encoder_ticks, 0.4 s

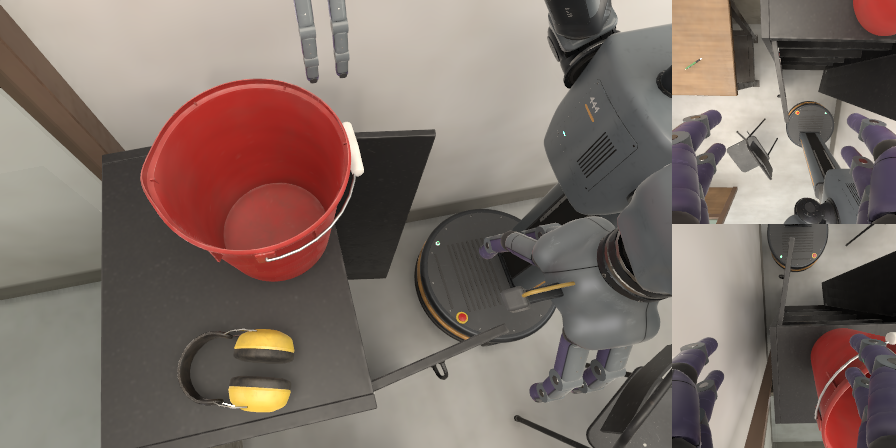R joints 147 -14 144 39 33 115 79, 661 -149 1533, 0 0 -100, 0 100 0, 151, tips 22 -87 176, 22 87 176, -22 87 176, -22 -87 176. L joints -4 142 24 76 -40 110 -81, 500 332 1515, 3 0 -100, -1 -100 0, 147, tips 22 83 176, 22 -83 176, -22 -83 176, -22 83 176. Torso joints 709. Camera 736 382 2012, -7 -39 -92, -98 21 -1
3719,1884,3687,2495,2421,3359,2951,151,22,-87,176,22,87,176,-22,87,176,-22,-87,176,2001,3661,2317,2908,1592,3299,1125,147,22,83,176,22,-83,176,-22,-83,176,-22,83,176,709

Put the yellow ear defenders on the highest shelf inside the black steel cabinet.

3718,1884,3687,2493,2421,3359,2952,151,22,-87,176,22,87,176,-22,87,176,-22,-87,176,2039,3585,2318,3017,1516,3113,1129,134,22,81,177,22,-78,177,-22,-78,177,-22,78,177,709
